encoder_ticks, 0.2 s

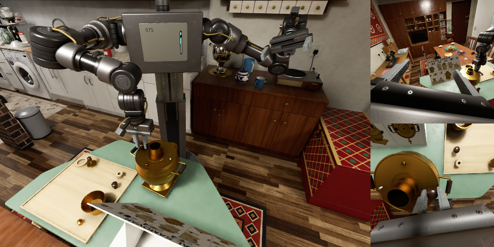R joints 95 13 -111 100 -70 2 10, 494 -100 220, 0 0 -100, -23 -97 0, 25. L joints 1 62 51 134 -64 10 -105, 445 398 556, 80 -58 -15, -59 -72 -37, 110. Torso joints 875. Base. Camera 1013 57 713, -80 3 -60, 5 100 -1
3132,2193,790,3185,1250,2068,2159,25,2056,2751,2624,3575,1322,2165,851,110,875,0,0,2048

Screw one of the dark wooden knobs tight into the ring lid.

3128,2193,790,3182,1250,2065,2464,22,2054,2747,2624,3576,1322,2164,847,110,877,0,0,2048
